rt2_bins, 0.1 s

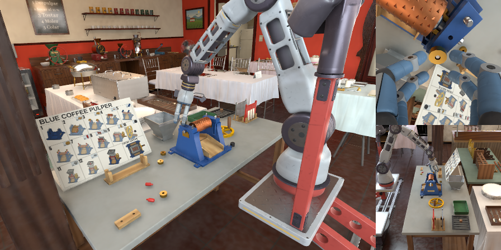R 820 61 186, 20 16 -97, -63 77 0, 32, tips 18 -24 146, 18 24 147, -18 23 147, -18 -24 147. Base. Camera 107 699 550, 67 -64 -38, -70 -71 -3

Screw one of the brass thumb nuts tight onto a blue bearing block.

0 127 129 127 128 128 148 190 128 128 128 128 128 128 128 128 128 128 128 128 128 128 128
